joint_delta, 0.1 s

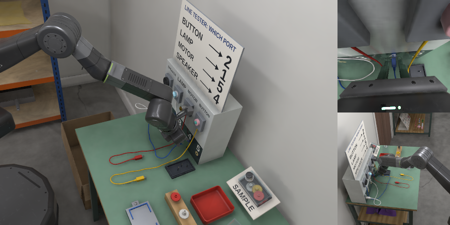R joints 60 72 40 26 39 -45, 469 -704 820, 49 -31 -81, -52 -85 0, 26. Torso joints 449. Base. Camera -249 -947 1635, 67 31 -67, 51 -85 13

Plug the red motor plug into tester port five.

R506476532508495487500
